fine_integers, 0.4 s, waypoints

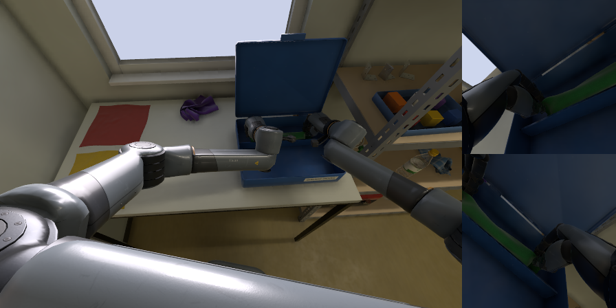R 689 -204 864, 26 6 -96, 90 36 26, 0, tips 16 39 124, 24 53 125, 6 50 125, -13 48 121. L 642 5 859, 24 10 -97, -90 -36 -26, 0, tips 16 -38 125, 24 -54 125, 6 -52 127, -13 -48 121. Base. Head 10 56. Camera 120 12 1478, 55 10 -83, 17 -99 0
68858,-20367,86432,16625,24348,2918,0,1630,3938,12382,2398,5264,12458,560,4983,12496,-1264,4795,12131,64187,525,85908,-24144,16302,-2054,0,1575,-3821,12452,2412,-5442,12538,560,-5181,12665,-1263,-4778,12106,0,0,0,1730,9781

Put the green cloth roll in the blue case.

70089,-20172,85478,16665,24417,2745,0,2034,6628,11157,2315,3751,11783,560,4103,12035,-1267,4834,12129,65018,796,84969,-24260,16381,-1934,0,2074,-6877,11136,2318,-3809,11766,560,-3984,12004,-1314,-4841,12106,-3,0,1,1724,9783
